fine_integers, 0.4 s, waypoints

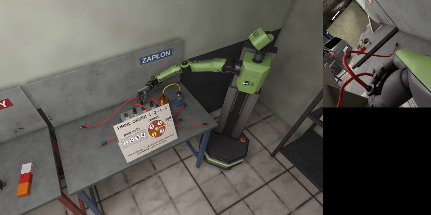R 451 -730 178, 87 41 -25, 41 -91 -7, 16, tips 15 31 124, 24 62 125, 6 63 124, -10 43 55. Base. Camera 1409 -131 1348, -61 -27 -75, -40 92 -1
45112,-73014,17827,-22257,-4141,-16929,1586,1482,3140,12403,2364,6151,12490,625,6301,12398,-988,4317,5546,0,0,0

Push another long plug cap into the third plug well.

44713,-72388,16051,-22200,-4010,-16837,39,1983,6695,10752,2065,4252,11690,520,4647,11697,-986,4321,5539,-1,-1,-6
